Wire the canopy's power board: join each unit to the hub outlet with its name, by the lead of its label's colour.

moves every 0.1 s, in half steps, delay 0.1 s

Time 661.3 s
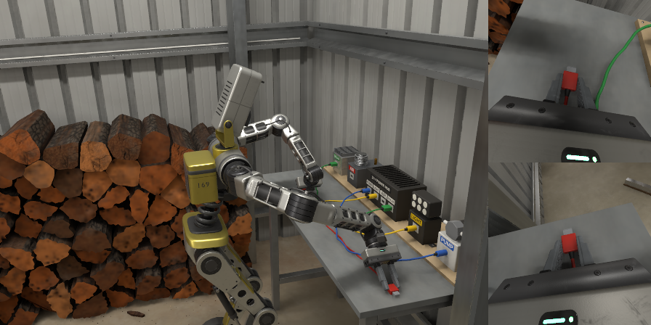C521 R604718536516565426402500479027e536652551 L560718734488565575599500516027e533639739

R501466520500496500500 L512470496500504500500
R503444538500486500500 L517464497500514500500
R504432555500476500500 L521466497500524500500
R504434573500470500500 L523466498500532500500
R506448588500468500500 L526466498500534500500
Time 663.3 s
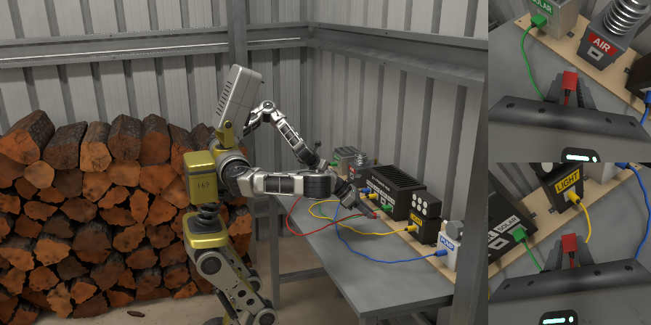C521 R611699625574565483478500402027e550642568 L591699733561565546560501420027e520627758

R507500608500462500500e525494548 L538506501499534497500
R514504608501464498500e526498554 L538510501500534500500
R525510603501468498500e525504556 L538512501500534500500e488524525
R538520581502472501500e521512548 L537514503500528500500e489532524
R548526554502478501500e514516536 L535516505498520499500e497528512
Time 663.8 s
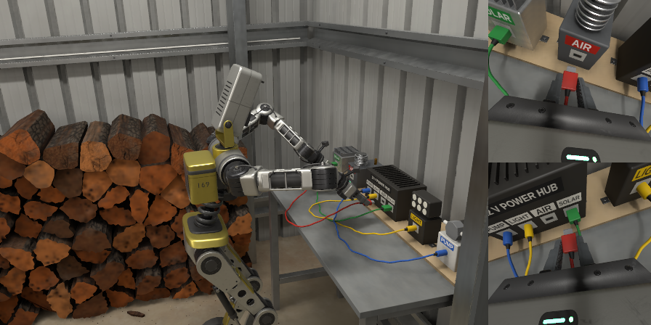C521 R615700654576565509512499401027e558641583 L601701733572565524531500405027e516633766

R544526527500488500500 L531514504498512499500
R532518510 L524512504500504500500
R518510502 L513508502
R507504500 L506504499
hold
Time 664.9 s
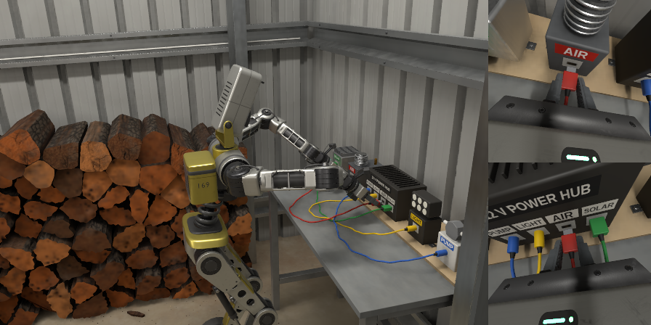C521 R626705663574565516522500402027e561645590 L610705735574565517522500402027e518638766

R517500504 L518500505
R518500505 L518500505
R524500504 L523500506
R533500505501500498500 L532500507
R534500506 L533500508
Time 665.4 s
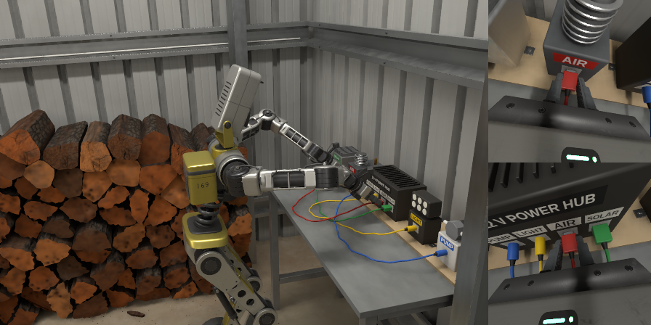C521 R629705664573566516522500402027e561646593 L614705735574566516522500402027e520639764

R539500507 L538502508
R542500506 L539502510
R540502505 L534502506
R533500505 L533502508
R525500502 L526502505e503498495
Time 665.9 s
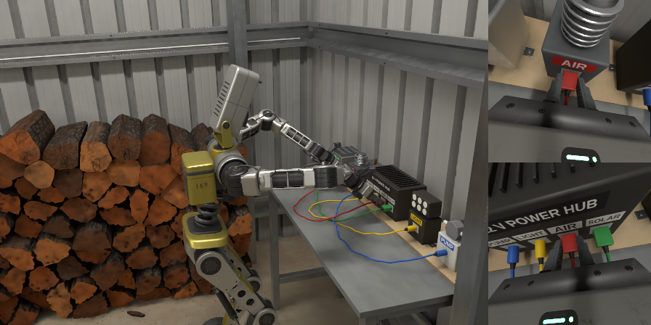C521 R631705664572567516522500402027e562646594 L615705736573567516522500402027e521639762

R516500501 L515502503e500498500
R506500499 L504502501e497500505
R498500496 L498502499e497502505
R498500496 L497500498
hold
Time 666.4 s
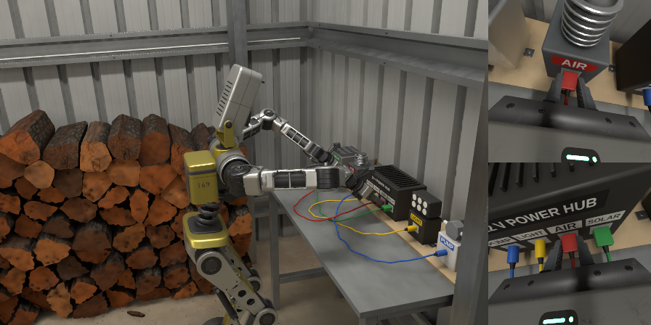C521 R631705664574565517522500403027e562646592 L615705736574565517522500402027e520638764

hold
R498500496500502500515 L497500498500500500515
hold
hold
hold
R499498502 L499500502
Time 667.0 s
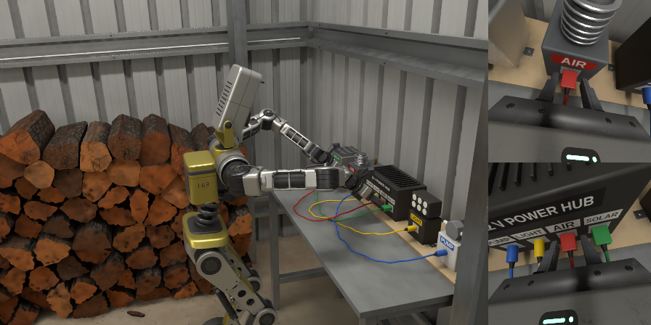C521 R630705663574565517522500402042e561646592 L614705735574565517522500402042e520638764

R491488499 L491488499
R481474497e495478489 L481474497
R467456492e490466479 L468456493
R455442489e487466472 L456442490
R444436487e483464464 L444436487
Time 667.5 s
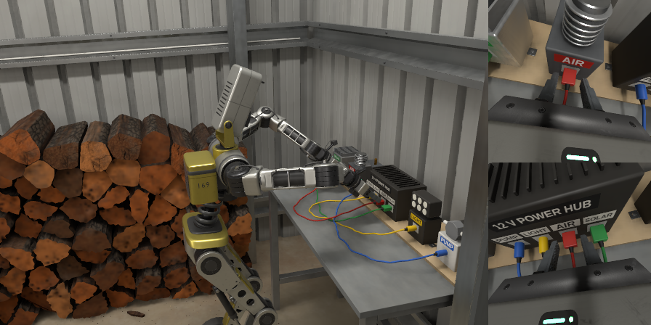C521 R626700663574565517522500402042e560642589 L610700735574565517522500402042e517635766

R438436485e480462465 L437436487
R437442487e480464469 L437442487
R441452487 L441450487
R456466490 L456464490
R473478494 L471478493
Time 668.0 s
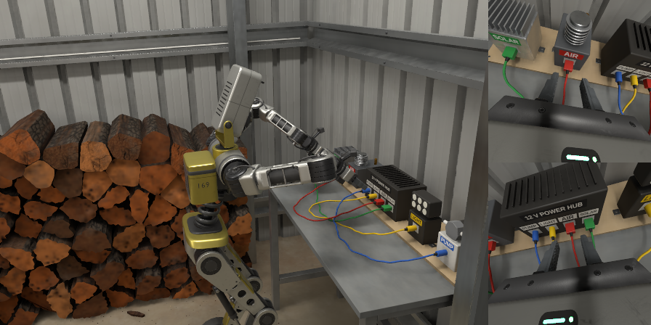C521 R608682659574565517522500402042e554632580 L592682731575564516522500402042e504624772

R488490497 L488492497
R496498499
L500500500
Le499492497
hold
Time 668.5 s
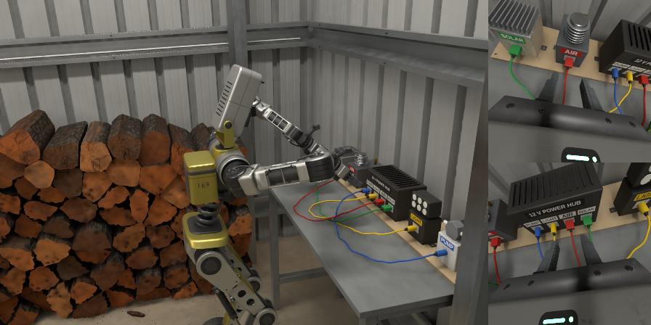C521 R606680658574565517522500402042e554631579 L590680730574565517522500402042e503623773

hold
hold
hold
hold
hold
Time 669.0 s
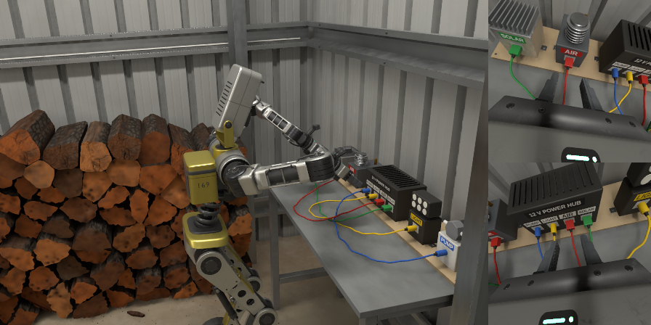C521 R606680658574565517522500402042e554631579 L590680730574565517522500402042e503622772

hold
hold
hold
hold
hold
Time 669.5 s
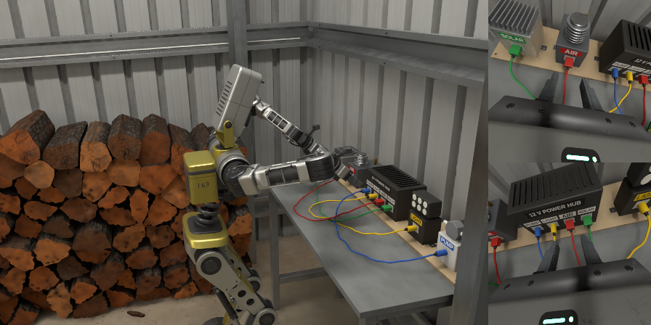C521 R606680658574565517522500402042e554631579 L590680730574565517522500402042e503622772

done
